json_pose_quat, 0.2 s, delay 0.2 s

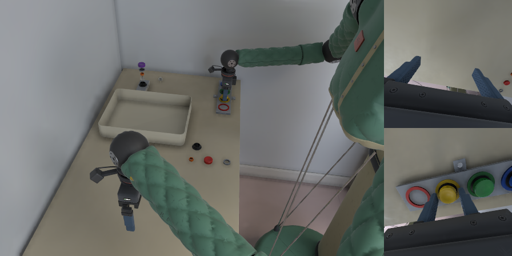R 493 -526 837, 0 0 -100, 0 -100 0, 44. L 716 368 1076, 0 0 -100, 0 -100 0, 110. Base. Camera 543 867 1803, 6 -75 -65, -99 -12 4
{"right": {"position": [0.493, -0.526, 0.837], "rotation": [0.001, -1.000, -0.001, 0.000], "gripper": 0.044}, "left": {"position": [0.716, 0.368, 1.076], "rotation": [0.000, 1.000, 0.000, -0.001], "gripper": 0.110}, "base": [0.000, 0.000, 0.000]}

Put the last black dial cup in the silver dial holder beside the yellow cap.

{"right": {"position": [0.503, -0.495, 0.863], "gripper": 0.047}}
